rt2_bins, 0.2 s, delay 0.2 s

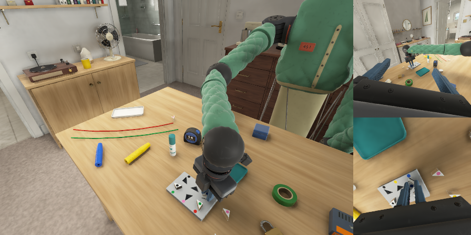R 1030 -79 35, -4 -12 -99, 31 94 -13, 13. L 639 202 318, 76 -65 -7, -62 -69 -37, 110. Camera 1304 54 498, -63 -55 -55, -65 76 -3

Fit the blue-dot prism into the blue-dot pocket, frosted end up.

0 128 128 126 134 126 128 255 128 128 128 128 128 128 0
